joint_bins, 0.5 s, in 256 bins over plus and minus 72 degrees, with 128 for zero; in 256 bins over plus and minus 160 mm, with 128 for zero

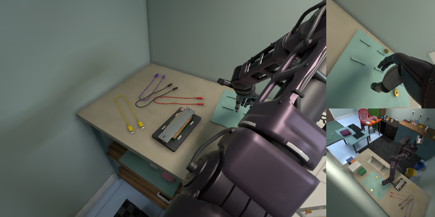R joints 18 126 -79 103 73 -42 108, 111 -639 924, -12 7 -99, -24 -97 -4, 42, tips 13 12 104, 20 67 106, 5 67 105, -8 34 56, -18 33 50. Torso joints 637. Base. Head -53 44. Camera 99 -67 1364, 43 -57 -70, -80 -60 0

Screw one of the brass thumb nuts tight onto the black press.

132 129 106 122 148 120 161 133 128 128 128 128 128 128 128 128 128 128 128 128 128 128 128 128 128 128 128 128 128
